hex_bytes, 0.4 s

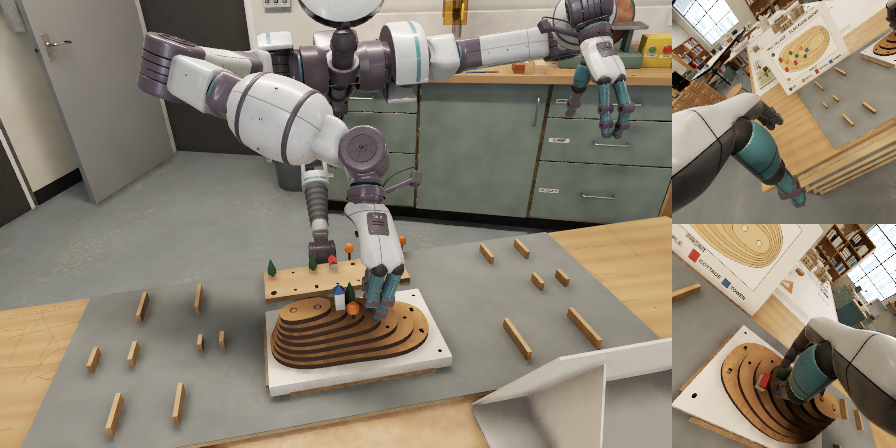R 34 517 601, -17 98 -6, 16 -3 -99, 14, tips 21 34 153, 23 82 155, 9 55 89. L 543 352 990, 0 100 0, -15 0 99, 119, tips 21 14 152, 30 -130 154, 6 -130 154. Base. Camera 1393, -3 51 86, 100 6 0

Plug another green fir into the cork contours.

72C72C58C8077FF839D9F7FF7E880080481E8018017FE814800800800800800800000800800800800800800800800800800800800
